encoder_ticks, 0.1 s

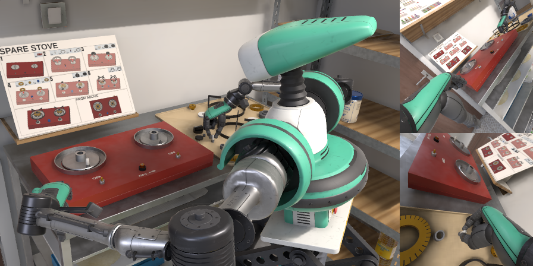R joints 131 106 -127 125 86 -50 -13, 424 -343 34, 1 0 -100, 85 53 1, 0, tips 15 37 124, 17 56 125, 6 44 73, -10 40 65, -21 39 59. L joints 59 98 -57 99 154 -53 -80, 478 382 120, 23 -32 -92, -52 76 -39, 90, tips 15 6 125, 21 -99 126, 4 -99 125, -12 -100 122, -28 -99 104. Torso joints 181. Base. Camera -115 938 729, 38 -81 -44, -89 -44 5
3533,3252,609,3474,3031,1476,1900,0,15,37,124,17,56,125,6,44,73,-10,40,65,-21,39,59,2714,3165,1404,3173,3804,1446,1134,90,15,6,125,21,-99,126,4,-99,125,-12,-100,122,-28,-99,104,181,0,0,2048

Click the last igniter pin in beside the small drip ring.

3534,3252,610,3474,3031,1475,1901,0,16,51,119,18,43,120,6,44,70,-10,40,62,-21,39,56,2714,3165,1404,3173,3804,1446,1134,90,15,6,125,21,-100,126,4,-99,125,-12,-100,122,-28,-100,105,181,0,0,2048
